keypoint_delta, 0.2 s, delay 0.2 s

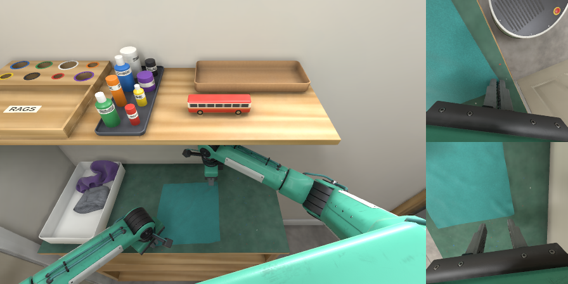R -7 726 449, -1 100 0, -1 0 100, 40. L -224 836 229, 0 100 0, -58 0 -81, 4. Base. Camera 1690, 0 75 66, 100 0 0

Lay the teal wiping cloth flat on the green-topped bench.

R500500500 L500475509495499491502500505 B500500500
